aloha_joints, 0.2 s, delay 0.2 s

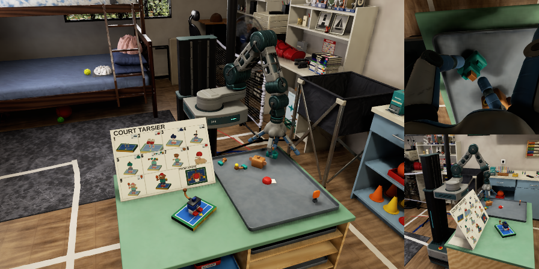R joints -98 83 35 124 0 21 63, 344 245 49, 0 0 -100, 66 -75 0, 41, tips 0 -30 157, 125 0 138, 0 30 158, -125 0 138. Torso joints 578. Base. Camera 1481 -499 839, -84 27 -47, 31 95 0
[-1.713, 1.457, 0.612, 2.156, 0.001, 0.375, 1.105, 0.25, 0.000, -0.030, 0.157, 0.125, 0.000, 0.138, 0.000, 0.030, 0.158, -0.125, 0.000, 0.138, 0.578, 0.000, 0.000, 0.000]

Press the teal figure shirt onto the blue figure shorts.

[-1.712, 1.455, 0.622, 2.155, 0.001, 0.366, 1.106, 0.16, 0.000, -0.023, 0.157, 0.125, 0.000, 0.138, 0.000, 0.021, 0.158, -0.124, 0.000, 0.138, 0.578, 0.000, 0.000, 0.000]
